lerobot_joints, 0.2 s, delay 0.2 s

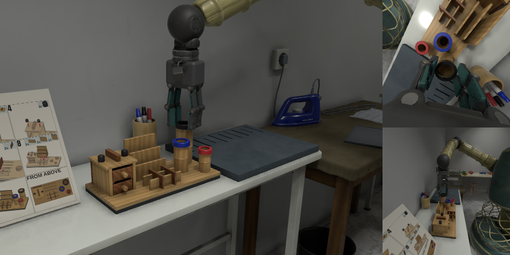R joints 119 15 62 104 -65 -66 -26, 654 105 131, 1 0 -100, 97 23 0, 46. Torso joints 410. Camera 21 766 377, 65 -71 -28, -73 -68 2
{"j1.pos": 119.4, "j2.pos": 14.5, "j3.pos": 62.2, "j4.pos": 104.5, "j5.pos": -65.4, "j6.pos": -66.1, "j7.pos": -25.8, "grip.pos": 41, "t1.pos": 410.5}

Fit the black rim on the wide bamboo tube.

{"j1.pos": 118.9, "j2.pos": 14.2, "j3.pos": 61.5, "j4.pos": 104.6, "j5.pos": -66.0, "j6.pos": -65.2, "j7.pos": -25.5, "grip.pos": 32, "t1.pos": 410.4}
